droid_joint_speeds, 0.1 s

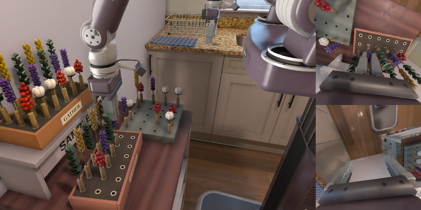R joints 26 3 34 124 0 18 -27, 285 -300 248, 0 0 -100, 0 100 0, 94. L joints 11 40 26 84 0 30 0, 478 266 166, -1 0 -100, -19 98 0, 13. Torso joints 911. Base. Camera 196 694 511, 27 -80 -54, -95 -32 -1

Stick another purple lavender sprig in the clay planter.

[0.00, 0.00, 0.00, 0.00, 0.00, 0.00, 0.00, 0.00, 0.00, 0.02, 0.01, -0.01, 0.00, -0.02, 0.00, 0.89, 0.000, 0.000, 0.000, 0.00]
